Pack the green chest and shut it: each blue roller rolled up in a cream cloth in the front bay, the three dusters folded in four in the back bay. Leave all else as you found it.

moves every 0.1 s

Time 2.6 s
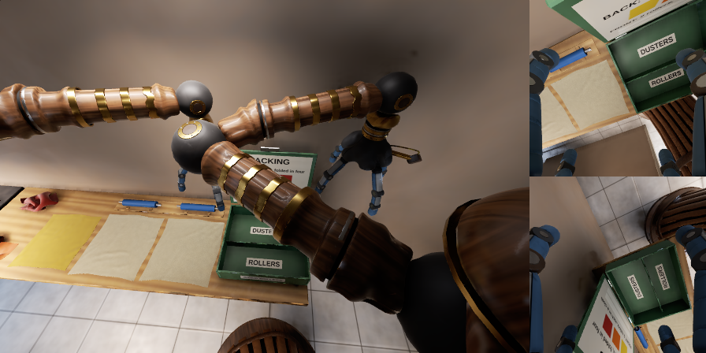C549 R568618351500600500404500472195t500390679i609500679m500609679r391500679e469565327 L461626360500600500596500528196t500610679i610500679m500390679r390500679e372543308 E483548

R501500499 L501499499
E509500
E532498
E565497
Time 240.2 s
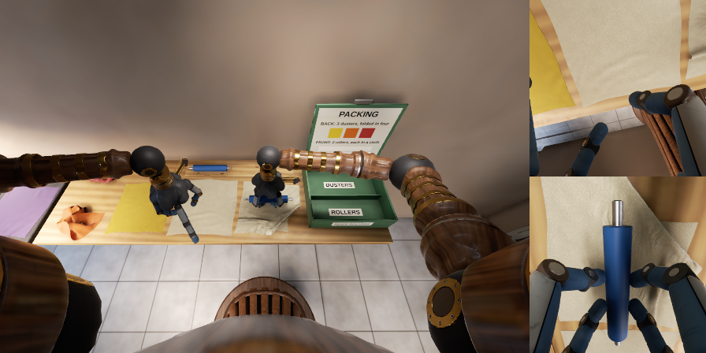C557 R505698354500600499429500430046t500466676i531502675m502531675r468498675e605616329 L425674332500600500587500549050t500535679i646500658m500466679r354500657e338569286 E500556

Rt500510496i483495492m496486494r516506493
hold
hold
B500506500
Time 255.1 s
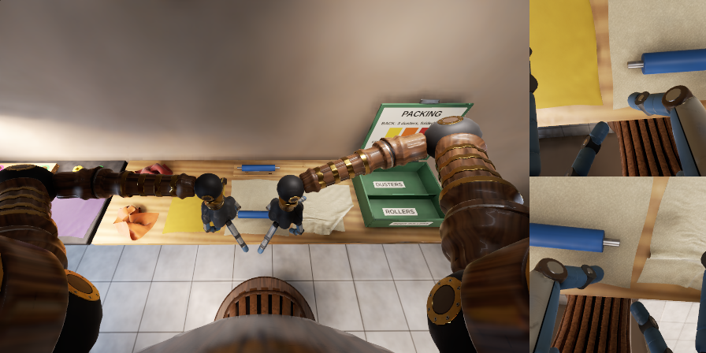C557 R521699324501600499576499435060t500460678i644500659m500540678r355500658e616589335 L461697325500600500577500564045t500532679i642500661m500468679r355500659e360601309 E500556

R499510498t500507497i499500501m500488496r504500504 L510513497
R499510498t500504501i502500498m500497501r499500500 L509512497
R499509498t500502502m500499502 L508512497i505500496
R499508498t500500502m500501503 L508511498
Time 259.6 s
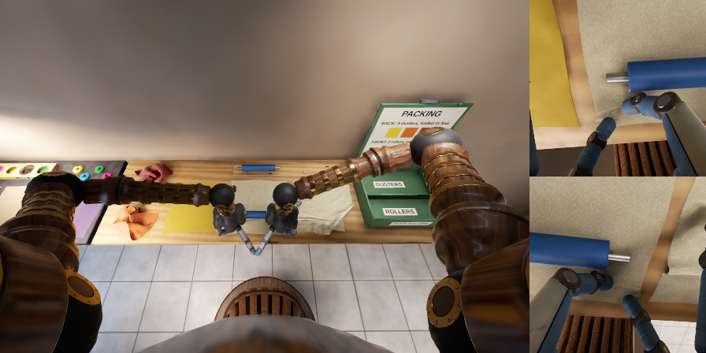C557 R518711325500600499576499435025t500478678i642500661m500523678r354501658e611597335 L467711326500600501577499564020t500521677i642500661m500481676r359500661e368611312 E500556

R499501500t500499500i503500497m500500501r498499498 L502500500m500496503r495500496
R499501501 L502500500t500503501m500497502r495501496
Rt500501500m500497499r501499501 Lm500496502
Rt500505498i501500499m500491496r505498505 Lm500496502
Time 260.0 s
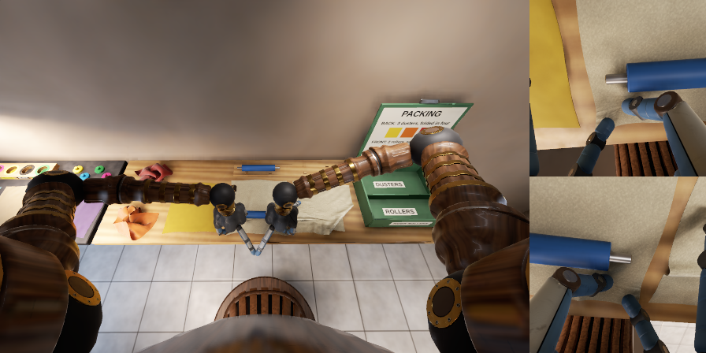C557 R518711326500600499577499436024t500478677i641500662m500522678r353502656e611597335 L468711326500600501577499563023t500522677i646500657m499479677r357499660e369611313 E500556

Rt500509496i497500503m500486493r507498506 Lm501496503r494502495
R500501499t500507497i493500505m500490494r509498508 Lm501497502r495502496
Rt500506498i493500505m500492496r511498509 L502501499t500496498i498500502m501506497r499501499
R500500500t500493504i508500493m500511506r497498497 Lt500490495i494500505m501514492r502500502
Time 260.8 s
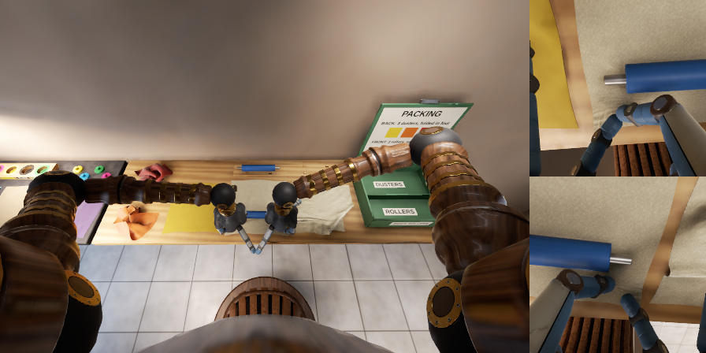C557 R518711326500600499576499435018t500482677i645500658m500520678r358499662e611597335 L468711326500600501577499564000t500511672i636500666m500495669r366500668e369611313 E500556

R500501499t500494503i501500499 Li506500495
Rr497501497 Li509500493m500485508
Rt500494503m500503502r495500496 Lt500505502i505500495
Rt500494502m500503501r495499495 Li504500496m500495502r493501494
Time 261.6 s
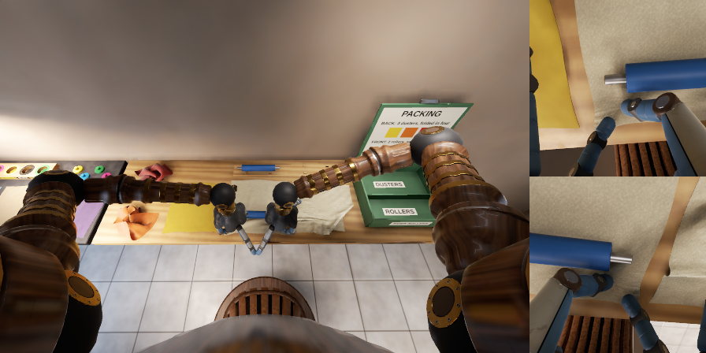C557 R517711326500600499577500437026t500477679i646500658m500523679r358501661e611596335 L468711327500600501578500563020t500520678i641500662m500481678r356499659e369611313 E500556

R500496498500494499500r493497493 L502495498500506500500i503500497m500493503
R500495498500494499500t500499501m500499500r494498493 L501494497500506500500i503500497m500497502r494501493
R500496497501493500500t500503499m500498499 L501495497500508500500t500498500i503500497m500501500r494500493
R501498496501490500500t500505498r497501497 L501498497500511500500t500497499i507500494m500503499r501500501
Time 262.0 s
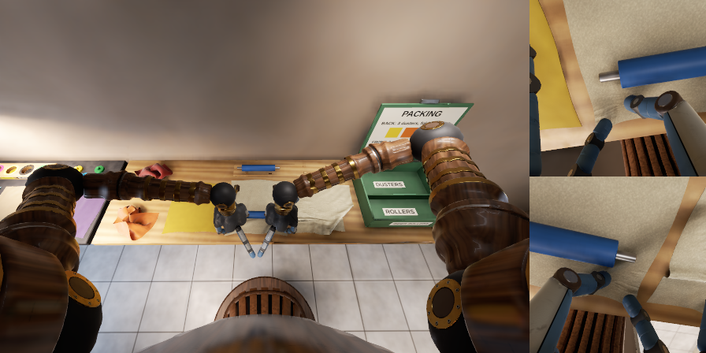C557 R517709325500600500584500445030t500474681i646500658m500523680r355498659e610593337 L469709326500600501584500554031t500525680i639500664m500475681r351501655e370608315 E500556

R501499496501488499500m500498499r498501498 L501500496501512500500t500497499m500503498r502499502
R500500496501487499500r499501499 L500500497501513500500t500498499r502499502
R500500496501487500500 L500499497501513500500e502493506
R500499496501487500500 L501499496501513500500
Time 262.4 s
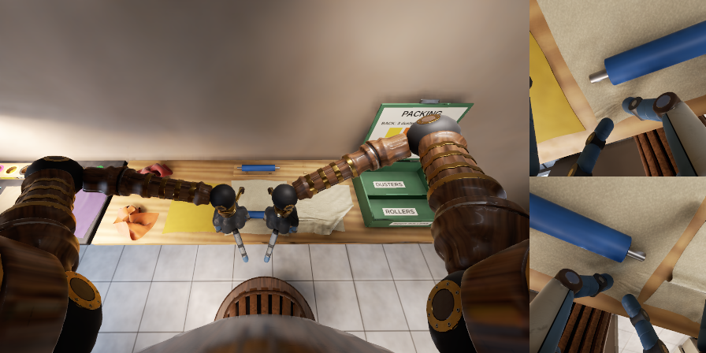C557 R518709324501600501593500462024t500478679i646500658m500522679r357499660e607590339 L469709325500600502593499537025t500522679i646500658m500478679r355500658e371604318 E500556

R500499495501487500500r495501496 L501500495501513501500
R500500495501487500500 L500500496501512501500
R501500496501488500500r497500497 L500500497501512500500
R501500497501488500500 L500500497501513500500
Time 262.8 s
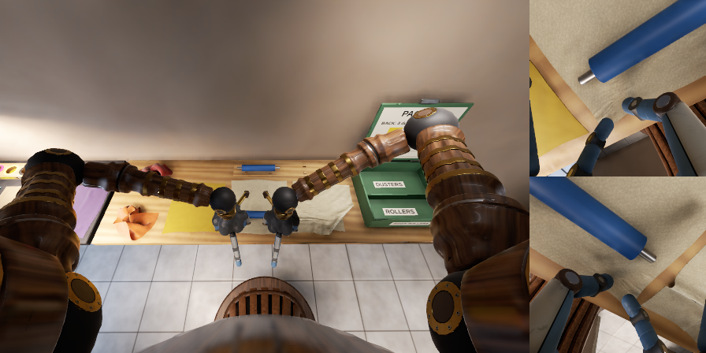C557 R517709322501600503598500481024t500478679i646500658m500522679r354500657e604587342 L469709323500600504598499518025t500522679i646500658m500478679r355500658e372600322 E500556

R500500497501487500500 L500499497502513500500
R500500497501487500500 L500499498501512500500
R500500498501491500500 L500500498501509500500
R501501499 L500501499
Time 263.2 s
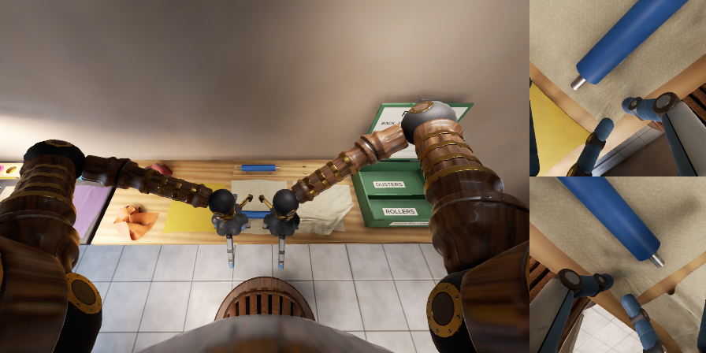C557 R517709322500600504600500499024t500478679i646500658m500522679r354500657e602584343 L469709323501600506600499501025t500522679i646500658m500478679r355500658e374596325 E500556

R501502499 L501503499500501500500
R501503499 L501504499
R500503500 L500503499
R500502500 L500502499
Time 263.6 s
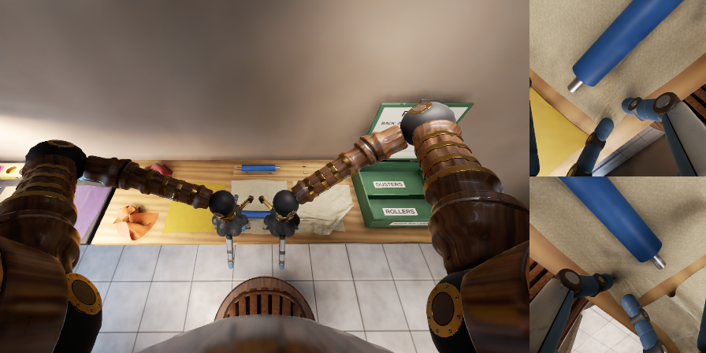C557 R517711322500600504600500499024t500478679i646500658m500522679r354500657e602585343 L469711323501600506600499499024t500521679i646500658m500478678r355500658e374597325 E500556

R500501499
hold
R500501501 L500502501m500500501
Rm500501500 Lt500501501
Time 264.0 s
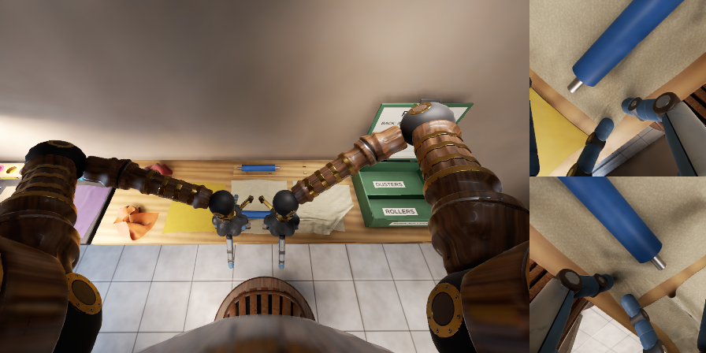C557 R517711322500600504600500499023t500479679i646500658m500521679r354500657e602585343 L469711323501600506600499500023t500521678i646500658m500479678r355500658e374597325 E500556

R500501502 L500501502
R501501503 L500502504m501499501
R501501504 L500502505t500502501
R501501504t500498501m501501501 L500502505
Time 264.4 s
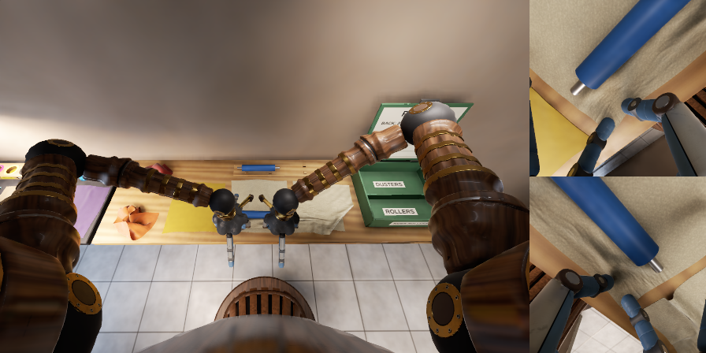C557 R517711324500600504600500499022t500479678i646500658m500521678r354500657e602584344 L469711324501600505600499499022t500521678i646500658m499480678r355500658e374596326 E500556

R500501504 L499502504m501498501
R500501504 L499502504t500503501
R501501504m501502501 L499502505m502497501
R501501505 L500502505
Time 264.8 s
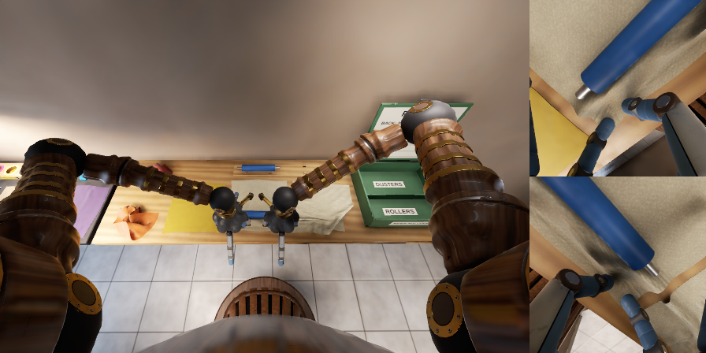C557 R517711325500600504600500499023t500479679i646500658m500521678r354500657e602583344 L469711326501600505600499499022t500521678i646500658m500480678r355500658e374596326 E500556

R501501505t500498501 L500501504m502496502
R501501504 L500501503
R501501502m501502502 L500502503
R501501502t500498501 L500502503
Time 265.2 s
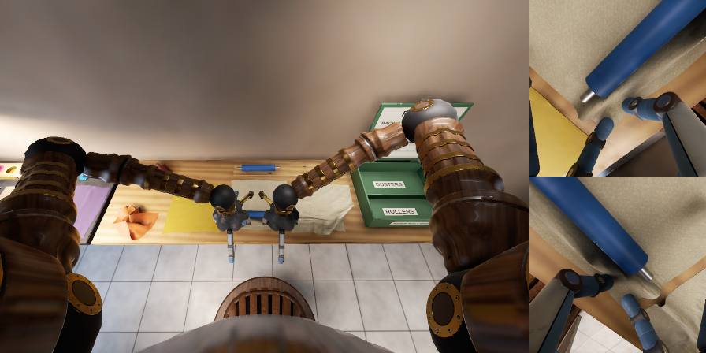C557 R517711327500600504600500499023t500479679i646500658m500521679r354500657e602583344 L469711328501600505600499500024t500522679i646500658m500479679r355500658e375595326 E500556

Lt500502502m501497502
Rt500498501m500503501
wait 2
Lt500503501
hold
R500500499 L500500499m500497501
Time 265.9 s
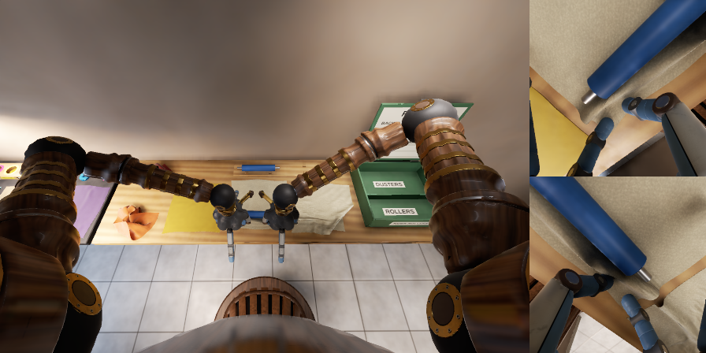C557 R517711328500600504600500499024t500478679i646500658m500521679r354500657e602583344 L469711329501600505600499499024t500522679i646500658m500479679r355500658e375595326 E500556

Rm501503502
Rm501503501 L501500499m500497501
R501500499t500499500 Lt500501500
hold
Rm500502501 L500500499
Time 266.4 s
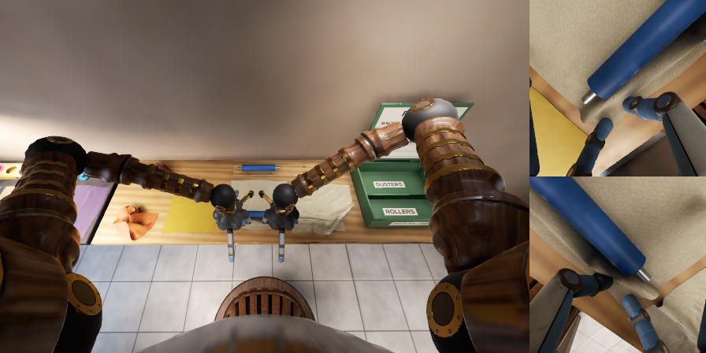C557 R518711328500600504600500499026t500477679i646500658m501523679r354500657e602582344 L469710328501600506600499500027t500523679i646500658m500477679r355500658e375595326 E500556

Rt500501500m500501501 Lt500499500m500499500
Rt500499500m500503501 Lt500500499m500498500
R500497499500503500500t500499500 L499497499499497500500
R500494499500507500500t500498500m499504501 L499494499499493500500t500502500m500496500
R500492499500508501500m499501500 L499492499499492500500m500499499
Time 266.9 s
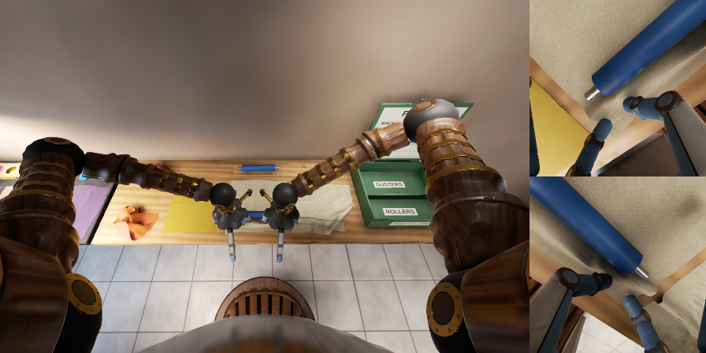C557 R517709328500600504600500492030t500476679i646500658m500526680r354500657e603583343 L468709328500600504600499506030t500524679i646500658m500474679r355500658e374595325 E500556

R500491499500507501500t500498500m500501499 L499491499499493500500t500502500m500499499
R500491500500507500500m500500499 L500491499499493500500
R500492501499508500500t500498500m500501499 L500492499499492500500t500503500m500497500
R500493502499509500500t500498500m500502500 L500494501499490500500
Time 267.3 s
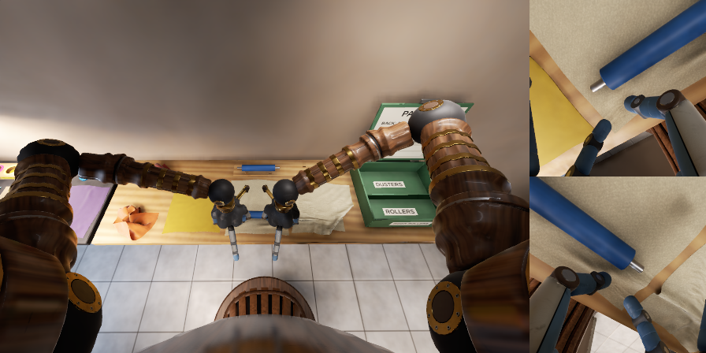C557 R517705328500600503598501481033t500474679i646500658m500526679r354500657e605582342 L468705328500600503598499518034t500526679i646500658m500473678r355500658e372595324 E500556

R500494502499511500500t500497500m500503500 L501495504499489500500t500504500m500496500
R500495503499511500500t500497500m500504500 L501495505499489500500
R499496505499511501500 L501495506499489500500t500503500m500497500
R499496504498511501500t500496500m500504500 L501496505499489500500t500503500m500497500
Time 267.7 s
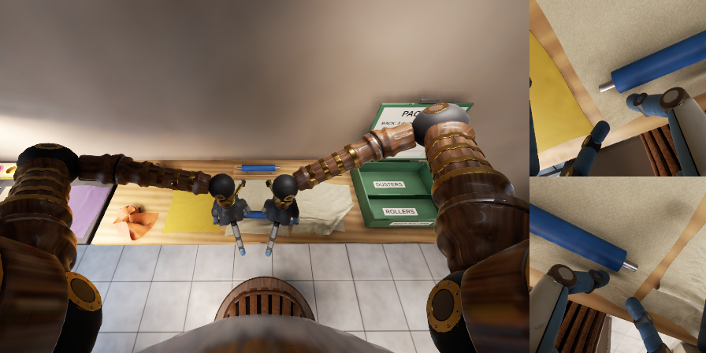C557 R517703330500600501593501464040t500471679i646500658m500530679r354500657e608584341 L468703331500600501594500535041t500530679i646500658m500470678r355500658e371597322 E500556

R500498503498510500500 L502497504499490500500
R500500502499506500500 L501499503499494500500
R500501501 L500502501
R500502500 L500503500
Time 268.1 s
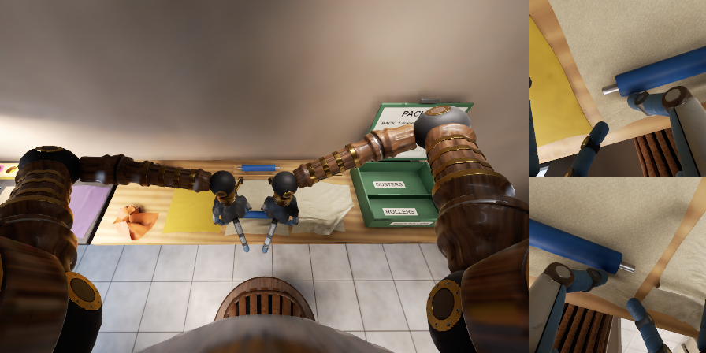C557 R517703331500600500590500457045t500468679i646500658m500532679r354500657e609585340 L468704332500600499591500542044t500532679i646500658m500468678r355500658e371598321 E500556

R501503500501500500500 L500503500
R501504501 L500503501
R501503502 L500503502
R500501505 L500502505t500502501
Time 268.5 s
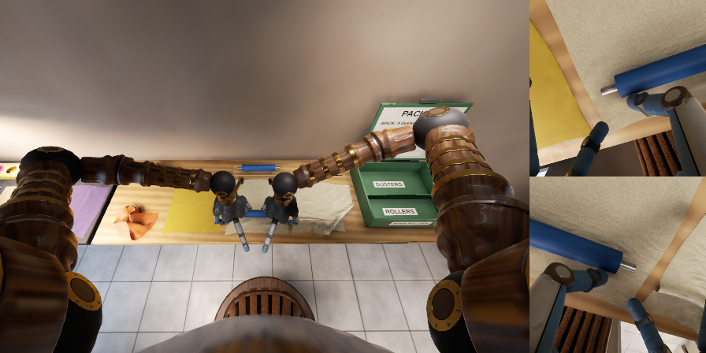C557 R517705332500600500590500457044t500468679i646500658m500532679r354500657e609585340 L469704333500600500591500542043t500530678i646500658m500468678r355500658e371599322 E500556

R500499507 L500499507
R500497509 L500498510t500503502
R500496510 L500498511t500503502
R501497510t500499500 L500498511
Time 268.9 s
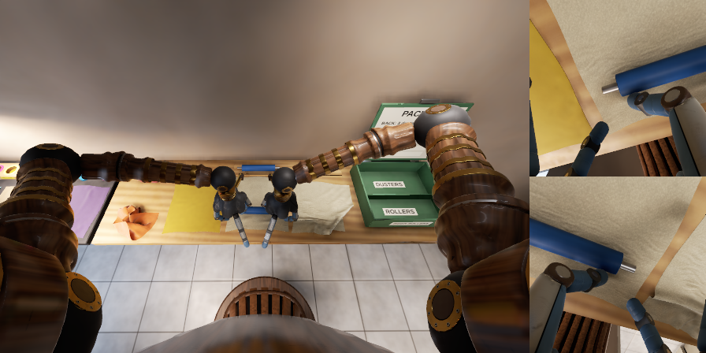C557 R517704336500600500590500457044t500468679i646500658m500532679r354500657e608584340 L468704337500600500591500542045t500532679i646500658m500468678r355500658e372597323 E500556

R501499510 L501498510t500503501
R501499510 L501499510
R500499510 L500500510
R500500511 L500500510
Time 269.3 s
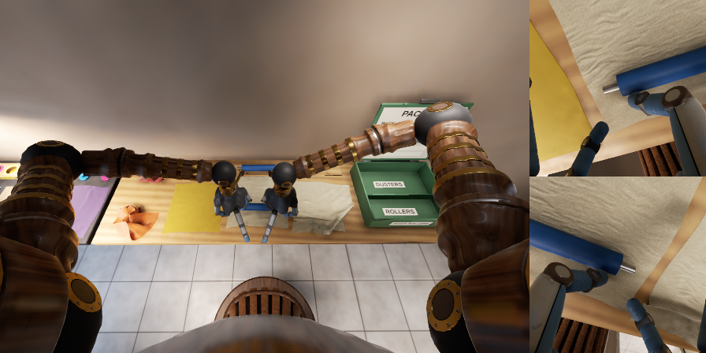C557 R517703341500600500590500457044t500468678i646500658m500532679r354500657e608583341 L469703342500600500591500541045t500532679i646500658m500468678r355500658e373596324 E500556

R500501511t500498501 L500501511
R500501510 L500502510
R500501509 L500502509
R500502508 L500502509t500502500
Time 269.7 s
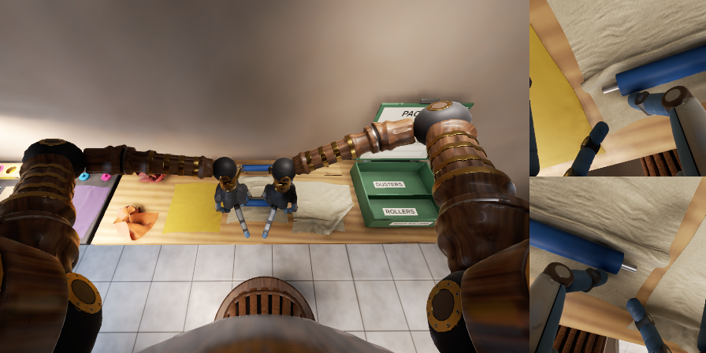C557 R517704346500600500590500457045t500468679i646500658m500532679r354500657e608582341 L469704347500600499591500542045t500532679i646500658m500468678r355500658e374596325 E500556

R501502507 L500502508
R501502507 L500502507
R501502506 L500503507
R500502505 L500503506
